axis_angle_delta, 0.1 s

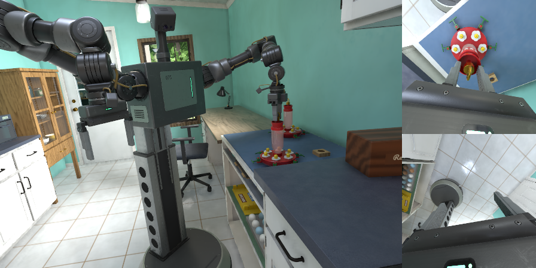R 316 -471 310, 0 0 -100, 0 -100 0, 110. L 463 305 240, 0 0 -100, -1 100 0, 38. Base. Camera 893 -768 481, -63 73 -25, 77 63 -10

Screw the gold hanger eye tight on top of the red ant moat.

right position: 0.0 0.0 0.0
left position: 0.0 0.0 0.0; rotation: 0.29 -0.54 0.79 0.4
base: 0.0 0.0 0.0
